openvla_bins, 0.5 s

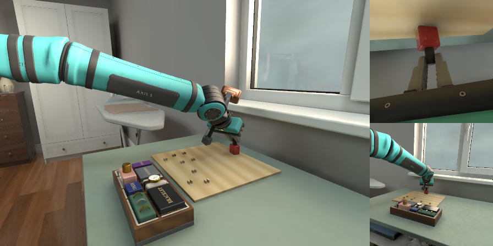R 184 57 745, 50 51 70, -76 -13 64, 15. Camera 297, -3 -97 -23

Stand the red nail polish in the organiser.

88 97 100 129 167 136 20
